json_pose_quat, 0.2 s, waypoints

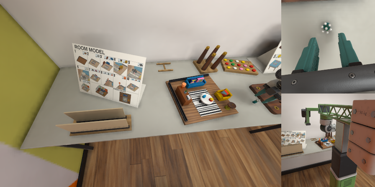R 759 -535 70, 3 -18 -98, -99 -17 0, 38. Base. Head -3 57. Camera 512 191 561, 54 -3 -84, -5 -100 0
{"arm": {"position": [0.759, -0.535, 0.070], "rotation": [0.058, 0.762, -0.641, 0.070], "gripper": 0.038}, "base": [0.000, 0.000, 0.000], "head": [-0.052, 1.001]}

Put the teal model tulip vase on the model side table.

{"arm": {"position": [0.760, -0.552, 0.064], "rotation": [0.064, 0.770, -0.631, 0.076]}}
